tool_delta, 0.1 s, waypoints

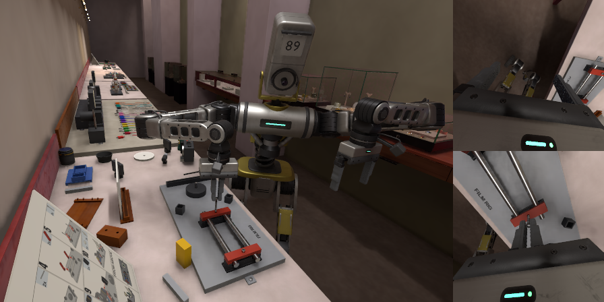R -3 420 644, 0 100 -5, -98 -1 -19, 8. L 376 323 606, 0 100 0, -91 0 -41, 110. Base. Camera 1354, 3 38 92, 100 -7 0

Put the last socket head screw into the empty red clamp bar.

R500500505500500500492 L500499500500500499500 B500500500
